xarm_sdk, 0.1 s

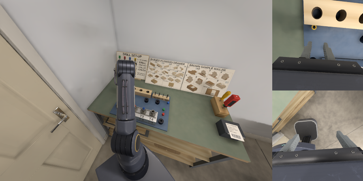R 391 -278 1197, 0 0 -100, 0 -100 0, 110. L 321 657 974, 0 -1 -100, 57 -82 0, 34. Base. Head 54 45. Camera 20 66 1597, 42 57 -71, 80 -59 0
right.set_servo_cartesian([391.0, -278.0, 1196.7, -179.9, 0.1, 0.0])
right.set_gripper_position(850)
left.set_servo_cartesian([321.5, 657.3, 974.2, 179.8, 0.4, 35.0])
left.set_gripper_position(261)
base.move(0.0, 0.0, 0.0)
head.move(53.5, 44.9)

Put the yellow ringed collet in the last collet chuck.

right.set_servo_cartesian([391.2, -277.6, 1196.7, -179.9, 0.1, 0.0])
left.set_servo_cartesian([336.5, 684.8, 945.4, 179.9, 0.0, 35.0])
head.move(53.4, 44.9)
